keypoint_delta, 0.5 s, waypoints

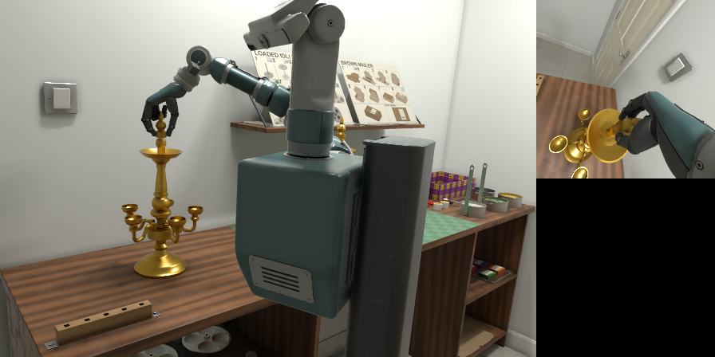R -287 133 1189, -1 100 -1, -99 -1 -15, 23, tips 15 26 124, 24 63 125, 6 64 126, -10 40 60, -21 40 54. Base. Camera 534, 1 21 98, 100 -5 0

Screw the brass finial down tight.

R501502500472499471524500528t503516496i499493498m500490496r500501497l500500498 B500500500
